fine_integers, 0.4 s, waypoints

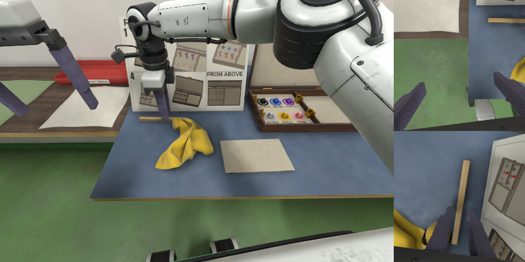R 540 37 34, 0 0 -100, 98 -18 0, 26. L 431 241 181, 0 0 -100, 0 -100 0, 128. Base. Head -9 49. Camera 147 -12 375, 65 -10 -75, -15 -99 0
53956,3705,3391,-24075,-20170,9,2602,43067,24070,18067,31408,6,4,12800,0,0,0,-1504,8505

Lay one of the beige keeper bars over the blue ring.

53945,3664,1500,-24079,-20164,-3,2602,43054,24087,18073,31410,5,4,12800,8,-3,1,-1506,8503
